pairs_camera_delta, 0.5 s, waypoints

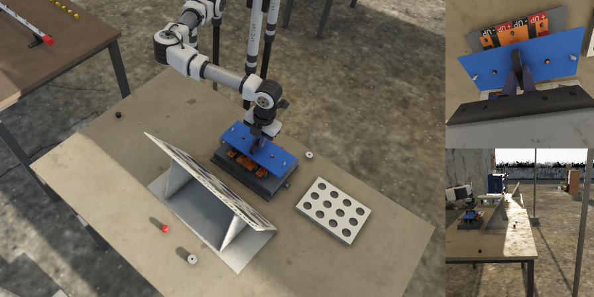R 119 -21 1141, -4 58 81, 77 53 -35, 13. Base. Camera 1839, 3 -58 -81

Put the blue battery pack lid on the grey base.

position x=+0 y=+4 z=+5 rotation rx=+0.3 ry=+0.4 rz=-0.2 grip=+15 | base forward=+0 left=+0 turn_left=+0.0
